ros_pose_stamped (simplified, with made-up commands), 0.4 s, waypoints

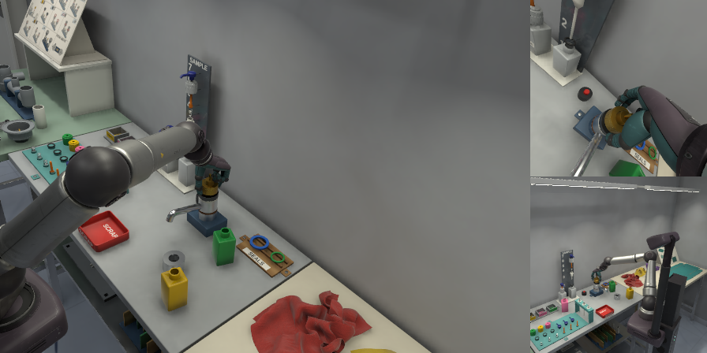R 614 -81 142, -2 0 -100, 100 -2 -2, 56, tips 15 11 124, 24 82 126, 6 83 126, -9 39 65, -21 39 59. Base. Camera -161 -702 857, 72 41 -55, 56 -82 13
pose: {position: {x: 0.6143, y: -0.0809, z: 0.1422}, orientation: {x: -0.714, y: -0.700, z: 0.009, w: 0.008}}
gripper: {position: 0.0563}
thumb: {thumb_x: 0.0153, thumb_y: 0.0112, thumb_z: 0.1245}
index: {index_x: 0.0239, index_y: 0.0823, index_z: 0.1255}
middle: {middle_x: 0.0063, middle_y: 0.0828, middle_z: 0.1256}
ring: {ring_x: -0.0094, ring_y: 0.0394, ring_z: 0.0649}
little: {little_x: -0.0215, little_y: 0.0394, little_z: 0.0592}
base: {forward: 0.0000, left: 0.0000, turn_left: 0.000}

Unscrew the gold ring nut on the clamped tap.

pose: {position: {x: 0.6158, y: -0.0823, z: 0.1463}, orientation: {x: -0.961, y: -0.275, z: 0.000, w: 0.001}}
gripper: {position: 0.0465}
thumb: {thumb_x: 0.0153, thumb_y: 0.0162, thumb_z: 0.1245}
index: {index_x: 0.0239, index_y: 0.0773, index_z: 0.1255}
middle: {middle_x: 0.0063, middle_y: 0.0777, middle_z: 0.1256}
ring: {ring_x: -0.0104, ring_y: 0.0404, ring_z: 0.0657}
little: {little_x: -0.0213, little_y: 0.0394, little_z: 0.0593}
base: {forward: -0.0010, left: -0.0001, turn_left: 0.001}
